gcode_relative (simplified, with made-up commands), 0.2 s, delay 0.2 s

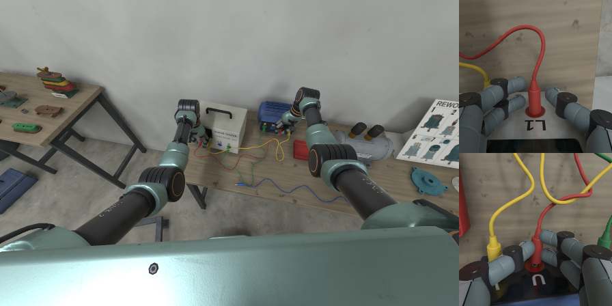R 651 -306 73, 6 16 -98, 16 97 17, 4, tips 0 -9 143, 12 12 146, -12 12 146. L 612 125 58, 2 -1 -100, 40 92 -1, 21, tips 0 19 145, 12 -18 146, -12 -19 146. Base. Camera 119 -3 722, 54 -3 -84, -5 -100 0

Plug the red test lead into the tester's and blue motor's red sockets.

T1 G91 G1 X-2.6 Y1.1 Z-0.7 A0.0 B0.0 C0.0 S0.0
T2 G91 G1 X0.0 Y0.0 Z0.0 A0.0 B0.0 C0.0 S21.1
